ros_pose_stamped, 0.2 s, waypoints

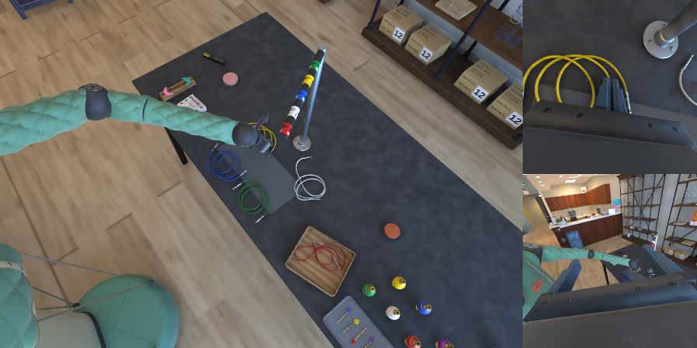R 448 -343 727, 38 92 -7, 92 -38 10, 110. L 990 212 16, 56 8 -82, 14 -99 0, 2. Camera 613 -362 1118, 23 38 -90, 86 -51 0
right_pose: {position: {x: 0.4484, y: -0.3427, z: 0.7266}, orientation: {x: -0.588, y: -0.435, z: -0.585, w: 0.351}}
right_gripper: {position: 0.1100}
left_pose: {position: {x: 0.9902, y: 0.2120, z: 0.0156}, orientation: {x: -0.952, y: -0.068, z: -0.298, w: 0.021}}
left_gripper: {position: 0.0024}

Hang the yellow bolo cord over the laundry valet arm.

right_pose: {position: {x: 0.4486, y: -0.3426, z: 0.7266}, orientation: {x: -0.588, y: -0.435, z: -0.585, w: 0.350}}
left_pose: {position: {x: 0.9906, y: 0.2119, z: 0.0288}, orientation: {x: -0.952, y: -0.068, z: -0.298, w: 0.021}}
left_gripper: {position: 0.0033}
